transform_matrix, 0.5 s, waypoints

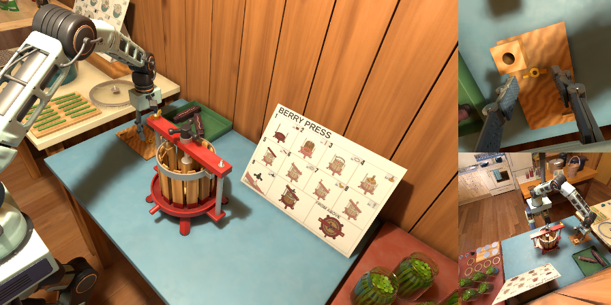R 580 240 65, -1 0 -100, -100 2 1, 56. Base. Camera 79 -570 787, 58 48 -66, 68 -73 7
matrix: -0.018 -1.000 -0.006 0.580 -1.000 0.018 0.000 0.240 0.000 0.006 -1.000 0.065; gripper: 0.056
base: 0.000 0.000 0.000

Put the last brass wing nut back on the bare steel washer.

matrix: -0.036 -0.999 -0.009 0.580 -0.999 0.036 -0.001 0.240 0.001 0.009 -1.000 0.033
